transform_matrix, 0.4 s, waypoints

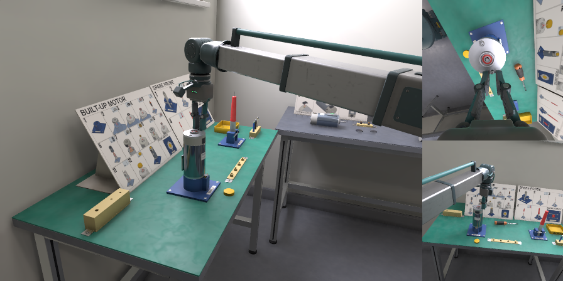R 804 -346 211, 0 0 -100, 97 -25 0, 13. Base. Camera 452 498 500, 33 -88 -35, -93 -35 2
matrix: 0.252 0.968 -0.001 0.804 0.968 -0.252 -0.001 -0.346 -0.001 0.000 -1.000 0.211; gripper: 0.013
base: 0.000 0.000 0.000

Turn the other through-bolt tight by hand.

matrix: -0.742 0.671 0.000 0.813 0.671 0.742 0.001 -0.343 0.000 0.001 -1.000 0.211; gripper: 0.008
